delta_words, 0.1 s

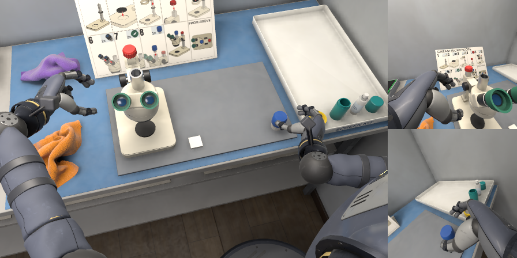R 285 770 506, -43 57 70, 85 -1 53, 64, tips 15 7 125, 24 86 125, 6 86 125, -10 40 66, -21 39 60. L -234 636 470, 57 75 34, 25 24 -94, 56, tips 15 -11 124, 24 -82 126, 6 -83 126, -10 -40 66, -21 -39 60. Base. Camera 1671, 2 86 52, 100 -2 0

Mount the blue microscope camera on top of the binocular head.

R left 2 down 8 away 4 tipaway 0 close 1t500500500m500500500r500500500l500500500 L right 0 open 1t500501500i500499500m501500500r500500500l500499499 B500500500
